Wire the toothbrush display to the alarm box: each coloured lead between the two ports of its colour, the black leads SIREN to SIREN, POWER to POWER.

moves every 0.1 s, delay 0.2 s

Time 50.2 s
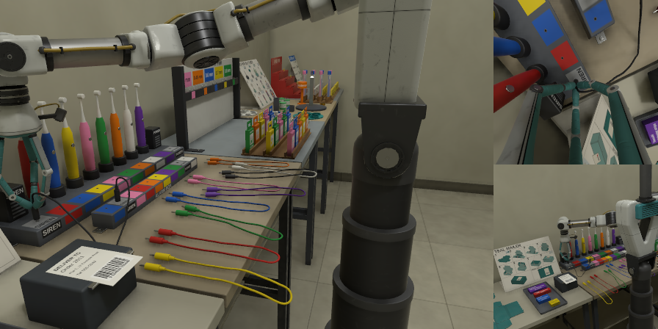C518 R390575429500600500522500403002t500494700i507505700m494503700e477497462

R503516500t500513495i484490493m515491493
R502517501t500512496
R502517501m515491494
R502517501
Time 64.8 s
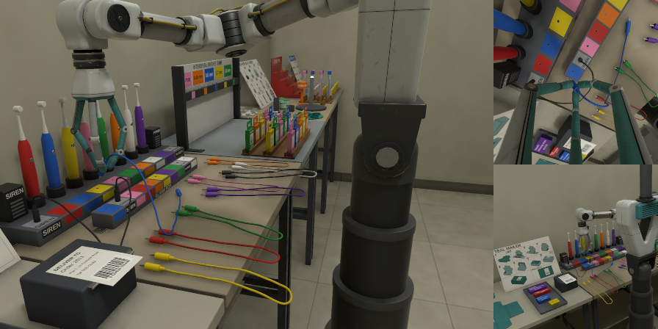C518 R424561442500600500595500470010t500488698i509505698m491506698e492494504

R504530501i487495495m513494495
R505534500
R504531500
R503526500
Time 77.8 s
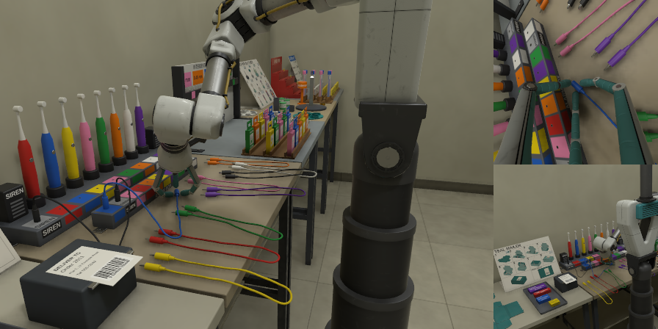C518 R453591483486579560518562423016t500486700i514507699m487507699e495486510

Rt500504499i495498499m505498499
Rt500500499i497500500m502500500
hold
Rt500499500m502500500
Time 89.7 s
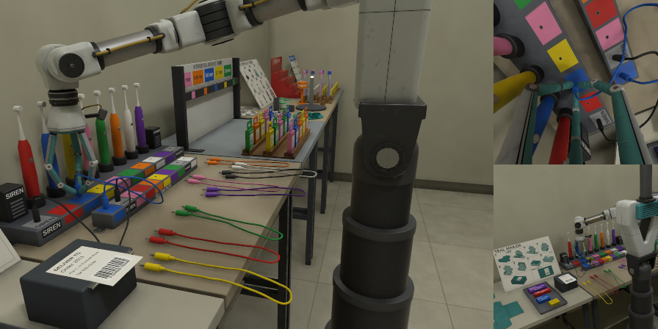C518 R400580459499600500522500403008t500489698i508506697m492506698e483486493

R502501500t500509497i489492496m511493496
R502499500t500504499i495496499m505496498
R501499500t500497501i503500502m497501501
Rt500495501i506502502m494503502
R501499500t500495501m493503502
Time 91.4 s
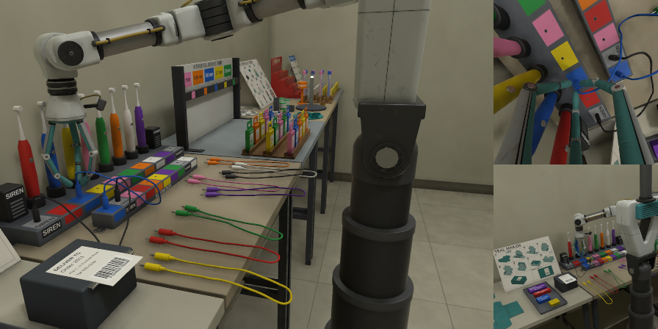C518 R400575460499600500522500402013t500487699i511507700m489506700e484484495

Rt500505500i496497500m505497500
Rt500505500i495498500m505497500
Rt500505500i499500500m501500500
Rt500501500i498500499m503499499
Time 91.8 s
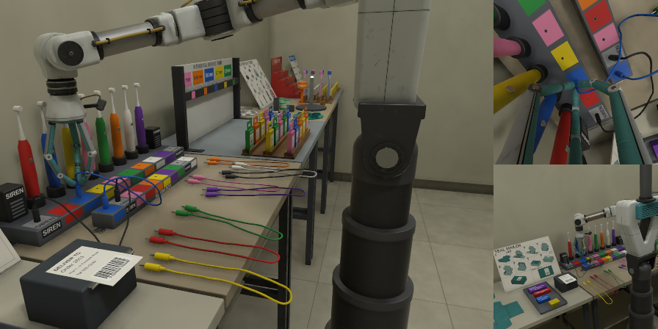C518 R400575460499600500522500402004t500493700i509504700m493504700e484484495

Rt500505498i491496497m509495497
Rt500509496i486492494m514492494
Rt500511495i483491493m517490492
hold
Rt500510496
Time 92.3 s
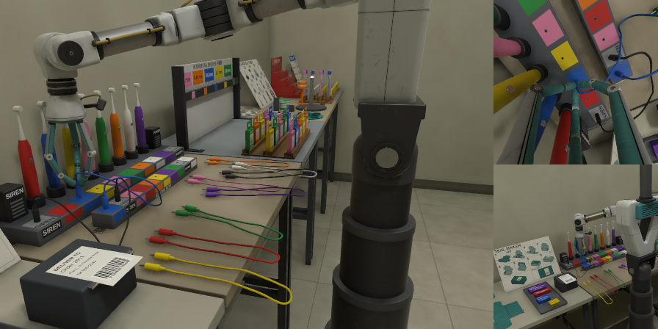C518 R400575460499600500522500402002t500495699i508504700m494503700e484484495

R501502499
R501506499
R501510499
R502514499e499505496
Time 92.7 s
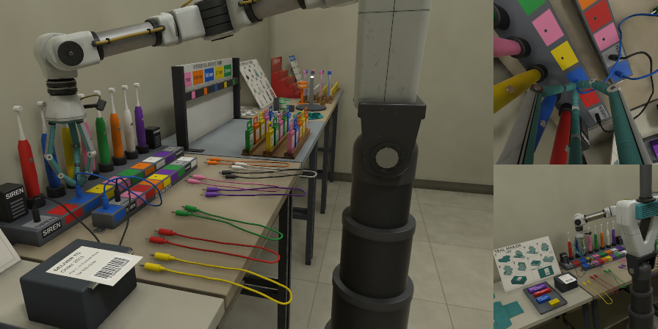C518 R400575460499600500522500402001t500495699i508504700m494503700e484484495

R502515500
R503517500
R503517500
R503514498
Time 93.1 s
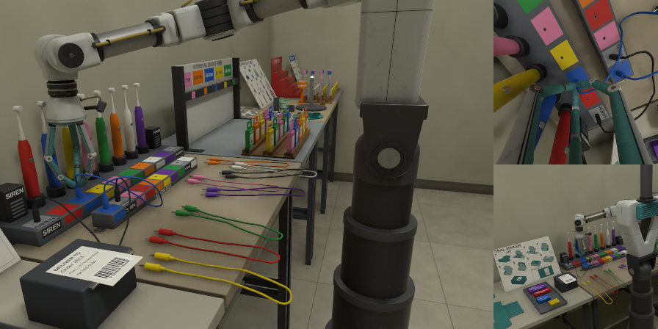C518 R400577460499600500522501402002t500494699i509503699m494502699e483484494

R503515499
R503514499
R503511499
R502507499
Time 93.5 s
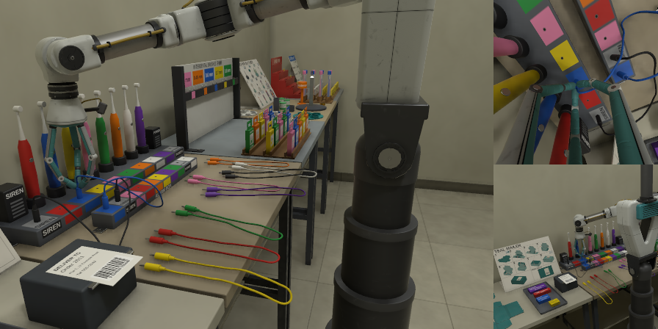C518 R400577460498600500522501402002t500494699i509503699m494502699e483484494

R502506499
R502504499
hold
hold
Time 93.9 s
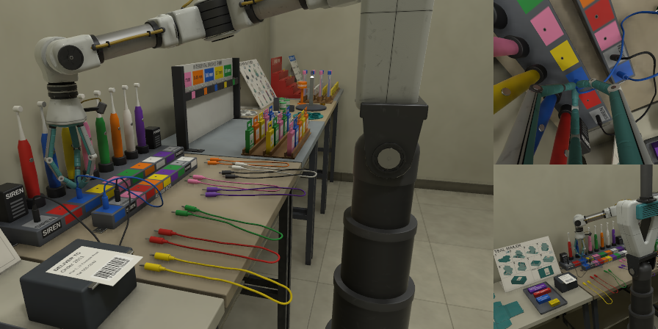C518 R400577460499600500522500402002t500494699i509503699m494502699e483484494

R502502499m516492494
R502499499t500505498i489495496m510496496
Rt500496500i499501499m500502499
R502499498t500489501i506505500m492506500
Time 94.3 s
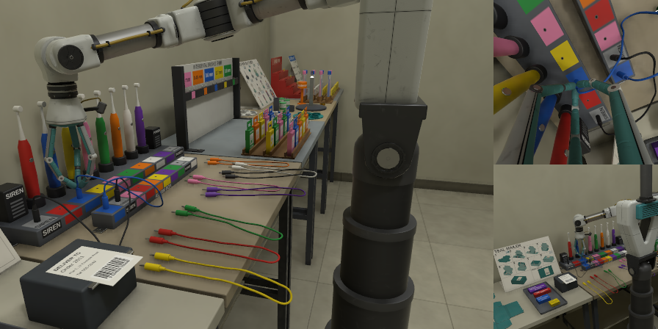C518 R400577460499600500522500402002t500494699i509503699m494502699e483484494

Rt500489501i507505500m491507500
Ri506505501m493505501
Ri502502500m498501500
R501497499
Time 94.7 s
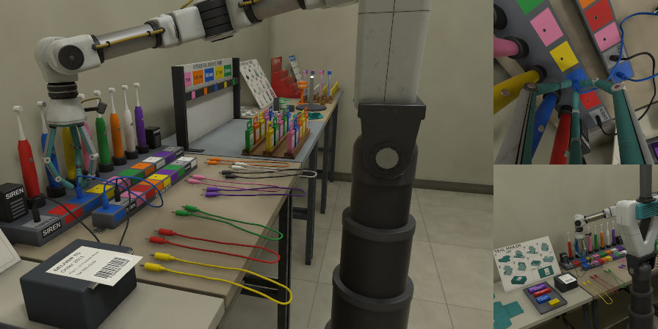C518 R400577460499600500522500402022t500483700i515508699m485509699e484484495

R501492499
R501484499500499501500
R501471499500497501500
R502458499501496502500
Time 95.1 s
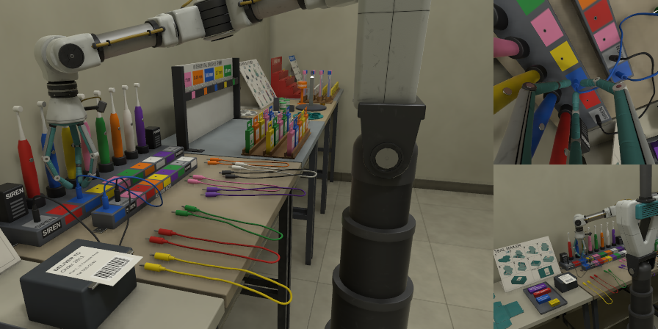C518 R400575460499600500522500403022t500482700i515509699m485509699e484483496

R506446501501494502500e505471516
R512442503502492503500
R526451512503488504500
R540466519504485505500
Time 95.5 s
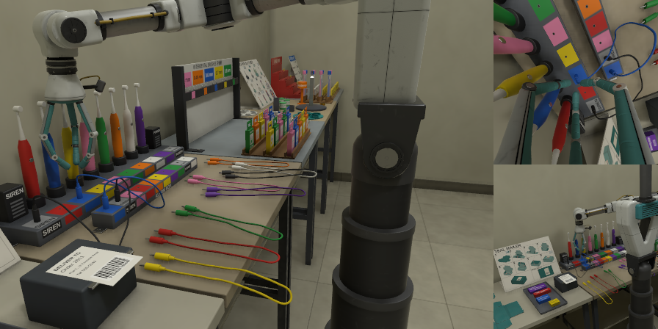C518 R401559460496600501529502404022t500482700i515509699m485509699e486474501

R552484527505482505500
R557495529506482506500
R559501530506481506500
R559503529506481506500e554498545
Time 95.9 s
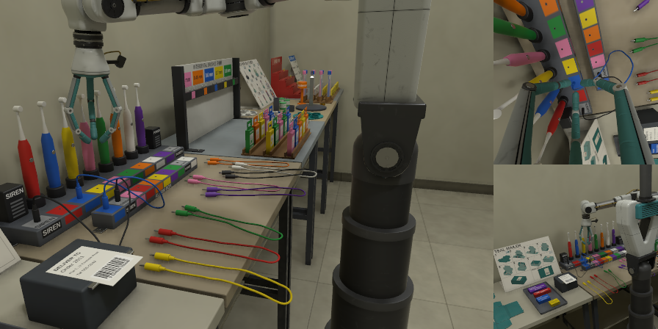C518 R416550469488599506546511412022t500482700i515509699m485509699e499470518

R559503530506481505500
R558503529506482505500
R558503530506482505500
R559505529506482506500
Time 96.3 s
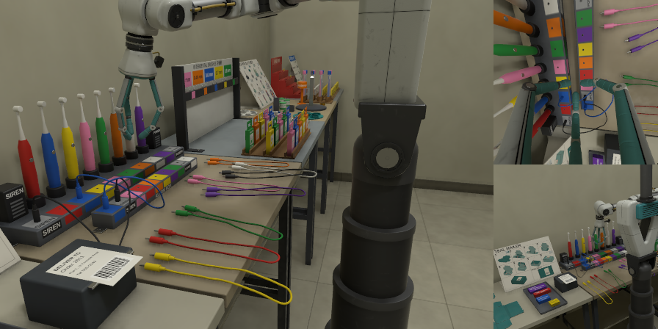C518 R438552482478597510565522428022t500482700i515509699m485509699e519470534

R558508529506481506500t500501500
R556514528507480506500
R550524526508480506500
R544533522508481506500
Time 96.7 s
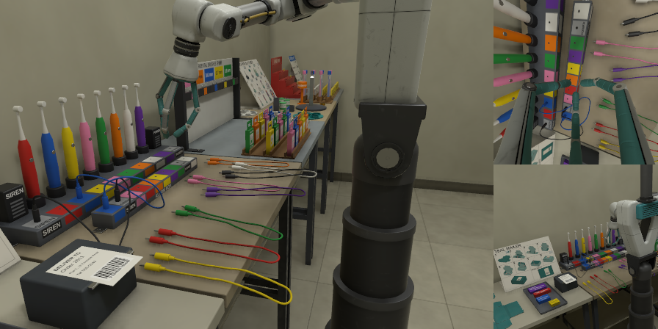C518 R457555492468594511578533447022t500483699i515509699m485509699e544472543

R537540518509482505500
R530541514508484505500
R521533509507487504500
R514523506505492503500
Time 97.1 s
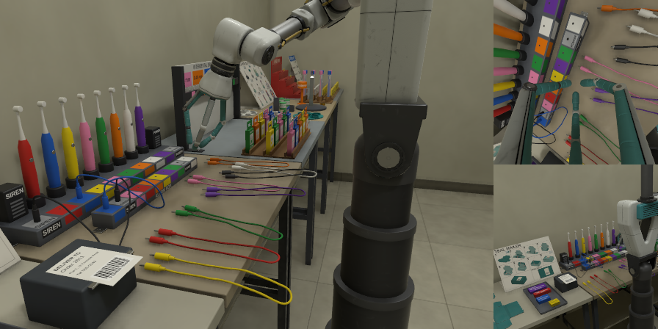C518 R468567499461591512584541465022t500483699i515509699m485509699e563476546

R507511502503495501500
hold
R501501499
R501500499
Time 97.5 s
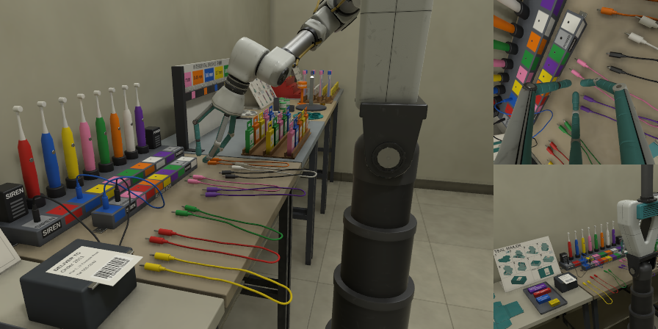C518 R471573500457590513586544474022t500483699i515509699m485509699e567477546

hold
hold
R499503500500501502500
R496509501501501504500
R492520504502500508500
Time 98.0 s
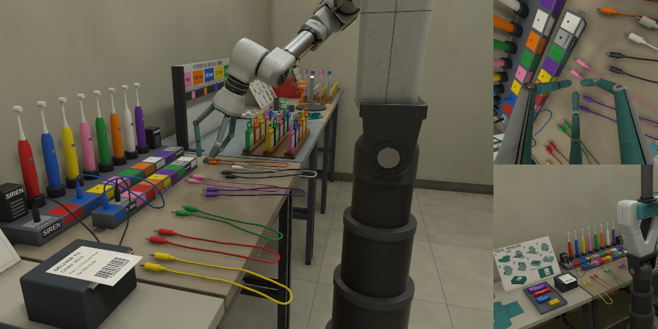C518 R471573500458590513586544474022t500483699i515509699m485509699e567478546

R488529506504500511500e495512498
R486534507504500513500
R486533506504500512500
R490527504502500509500
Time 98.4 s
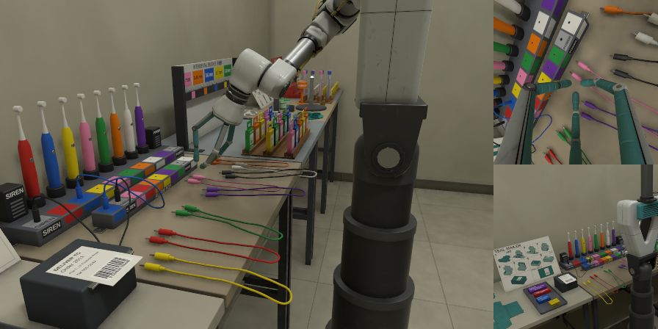C518 R466582503448584517580555475022t500483699i515509699m485509699e565482545

R493520502
R495513501501500503500
R495509500
R497505500
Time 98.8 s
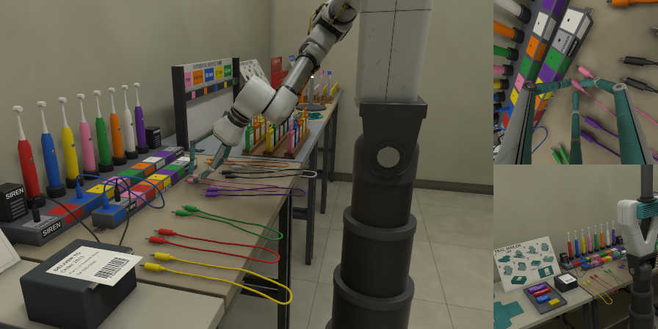C518 R463590505441579518575561476022t500483699i515509699m485509699e562487544

Ri500500501
R500501499
Rt500503500i499501501m501500501
Rt500505500i496499501m503499501
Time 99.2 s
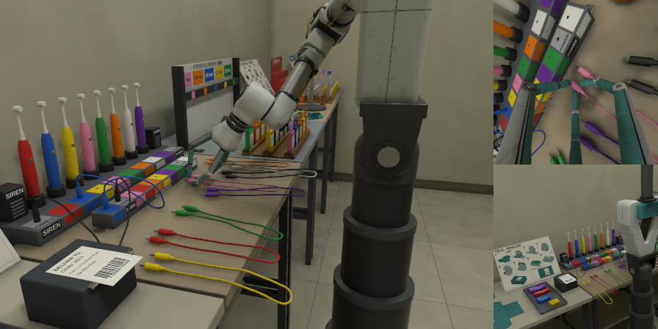C518 R462591505441578519575562477020t500483699i515507699m485507699e561488543

Rm503499501
Rt500503499i497500499m503500499
Rt500506498i493498498m507498498
Rt500505498
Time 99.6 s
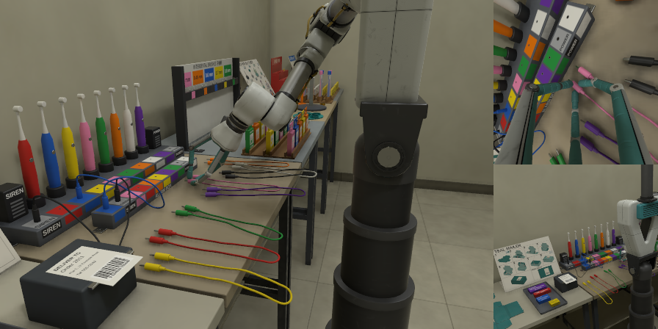C518 R462591505441578519575562477013t500487700i512505700m488505699e561488543

Ri494498498
Rm506498498
Ri494498498
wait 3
R501499499
R501495499
R501488499
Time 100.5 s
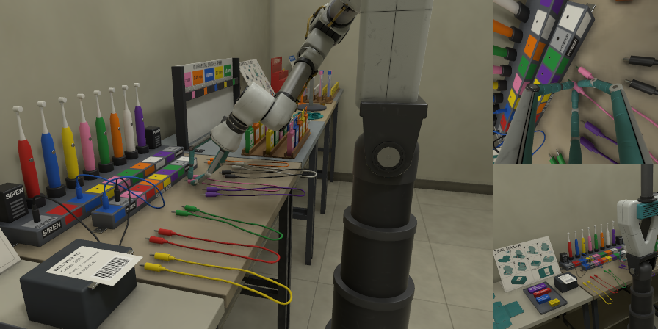C518 R462591505441578519575562477010t500490698i511505699m489505699e561488543

R500476499t500502500i493498498m507498498
R498467500
R487469503500500501500
R476478506501500502500
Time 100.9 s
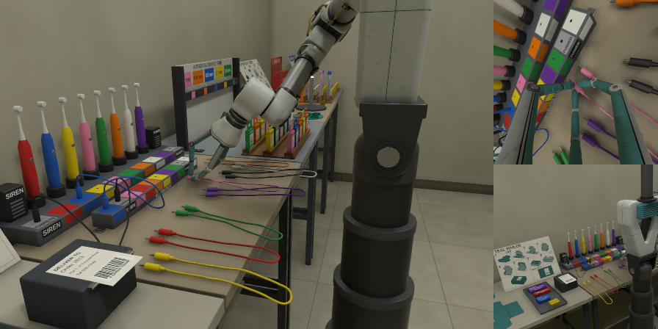C518 R462584505441578519575562477009t500491698i511505699m489505699e564485544

R472489507501500503500
R477495506
R487498503
R495499500500500501500m508499498
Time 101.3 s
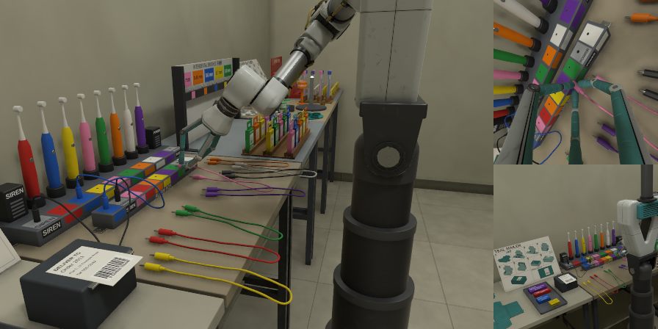C518 R453580508439577519573564477009t500491698i511505699m489505699e561484544

hold
R501499499i492499498
Ri492499497
hold
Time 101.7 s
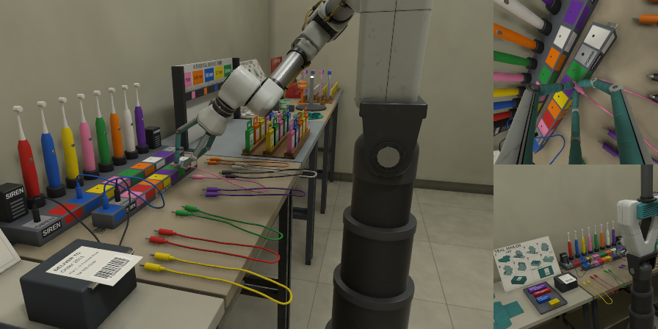C518 R452580508438576519573564477009t500491698i511505699m489505699e560484544

hold
R498501500i491498497m508498497
R497504500t500501500i490498497m510497497
R497506500t500502499m510497496
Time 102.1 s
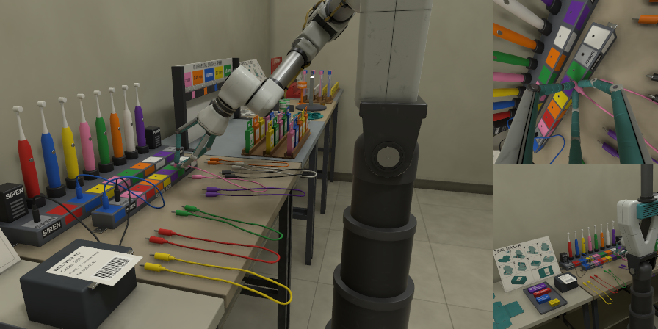C518 R452580508438576519573565477009t500491698i511505699m489505699e560484544

R498506499i492498497m508498497
R500504498t500501500i497499499m503499499
R501503498t500499500i501500500m499500500
R502503498t500498500i501501500m499501500
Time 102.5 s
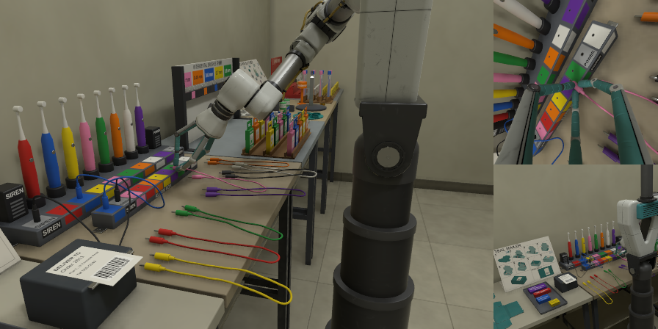C518 R451582508438576519573565477010t500491698i511505699m489505699e559486544

R502504499501500500500t500498500i501502500m498502500
R503505499502500505500t500498500i501502500m498502500
R504505499503500510500i501501500
R504506498504500513500e507510498
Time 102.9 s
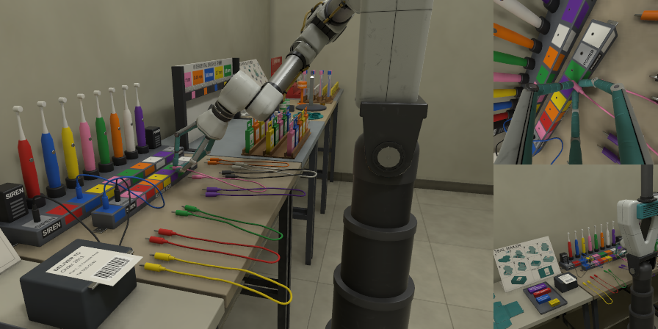C518 R451583508437575520572566478015t500488698i513507699m487507699e559486544

R504506498504500514500t500500501i499500500
R502504497503500510500
R502503498t500502500
hold
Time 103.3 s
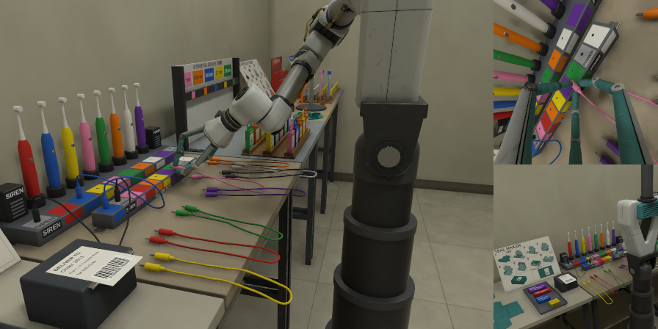C518 R452584508426564523561577481017t500485699i513507699m486507699e561490543

Rt500500501i499500501m502500501
Rt500501500i499500500m502500500
Rt500506498i493497498m507497498
R500500499t500507498i493496497m507496497
